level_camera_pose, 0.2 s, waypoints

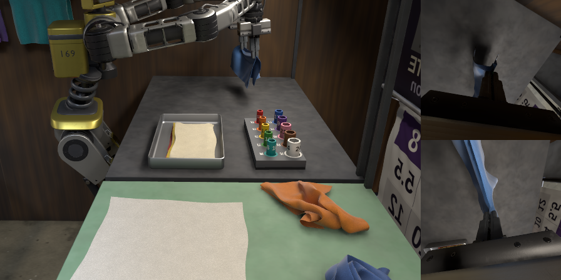R 166 322 1443, 9 100 0, 98 -9 16, 2. L 138 326 1620, 9 100 1, 98 -9 15, 2. Base. Camera 507, 1 42 91, 100 -1 0
R541580611509600500598491516002 L535582655509600501598491515002 B500500500

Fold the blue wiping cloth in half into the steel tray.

R545576606512599502596488525002 L534577650511599503596488525000
